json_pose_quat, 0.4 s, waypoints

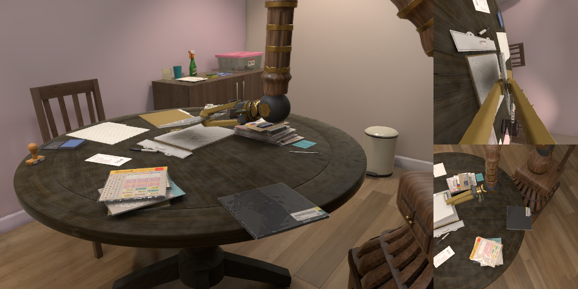R 815 -288 811, 79 -56 -26, 22 -15 96, 7. Camera 527 894 1131, 20 -92 -33, -98 -20 -3
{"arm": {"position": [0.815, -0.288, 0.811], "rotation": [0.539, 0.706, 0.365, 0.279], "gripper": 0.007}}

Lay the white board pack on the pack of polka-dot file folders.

{"arm": {"position": [0.810, -0.286, 0.779], "rotation": [0.521, 0.719, 0.372, 0.270], "gripper": 0.000}}
